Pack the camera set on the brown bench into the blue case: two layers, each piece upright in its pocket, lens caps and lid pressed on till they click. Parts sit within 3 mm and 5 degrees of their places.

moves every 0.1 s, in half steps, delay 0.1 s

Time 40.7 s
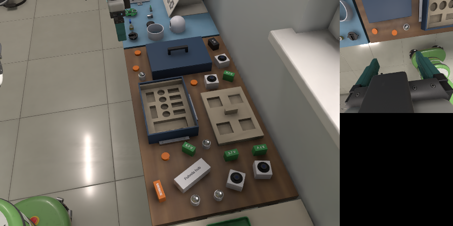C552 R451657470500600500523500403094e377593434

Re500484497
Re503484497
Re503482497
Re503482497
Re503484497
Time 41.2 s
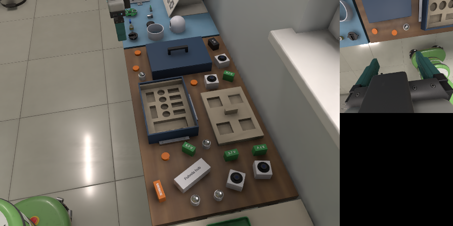C552 R451657470500600500523500403094e377589434

Re503484497
Re503484497
R500498500e504484496
Re504480496
Re505478497
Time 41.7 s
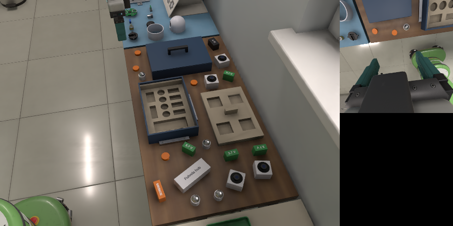C552 R451656470500600500523500403094e379583433

Re505480497
R500498500e504484496
Re504488496
Re503490497
Re501490499
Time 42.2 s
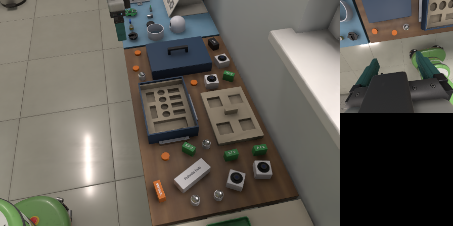C552 R451656470500600500523500403094e380580432

R499498499
Re501494499
hold
hold
hold
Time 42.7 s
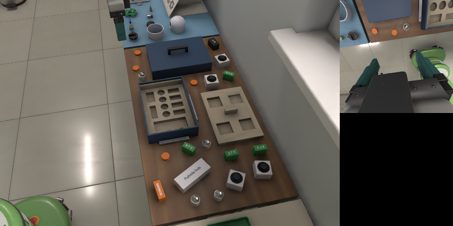C552 R451656470500600500523500403094e380578432

hold
R501496490
R503498479
R506498457
R508498440
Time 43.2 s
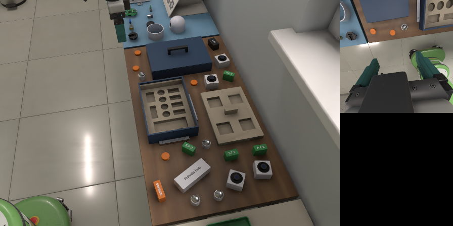C552 R451656467500600500523500403094e380578431

R509498430
R506500433e484502494
R506500449e490500496
R504498469e496500499
R502500486
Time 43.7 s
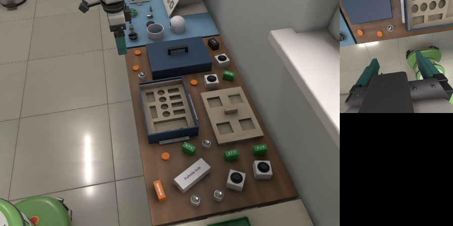C552 R453656451500600500523500403094e376579430

R501500496
hold
hold
B502502500
B506507500
B512514500
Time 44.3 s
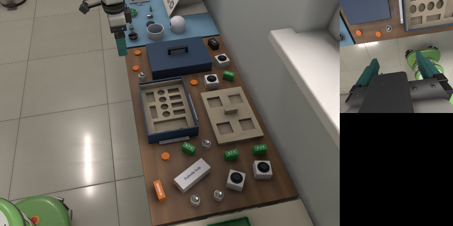C552 R454656451500600500523500403094e376580430

B519521500
B525528500
B530534500
B534538500
B536541501
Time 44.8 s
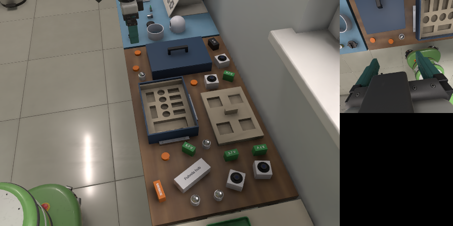C552 R463656469500600500523500403094e384580445

B538543501
B539544500
B539544500
B537542500
B533538500
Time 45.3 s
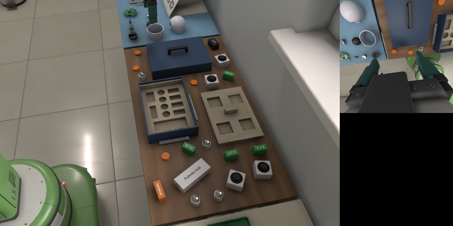C552 R478656497500600500523500403094e398580473

B529533500
B524527500
B518520500
B512513500
hold
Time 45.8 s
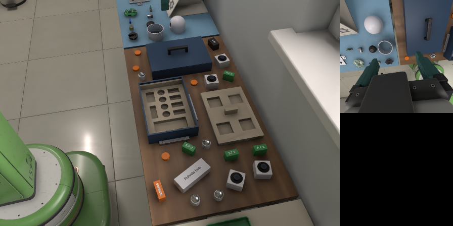C552 R487656514500600500523500403094e409580492

hold
hold
hold
R501492490500498500462
R503486476
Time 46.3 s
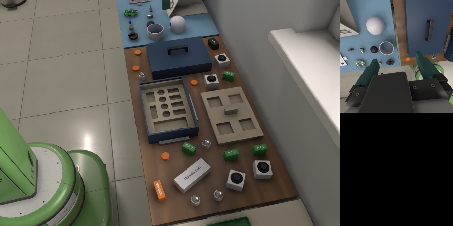C552 R488656515500600500524500403094e410580494

R506494452500496500500
R509506427500494500500
R512516406500492500500
R516522396500492500500e507526493
R515526393500492500500e512530492
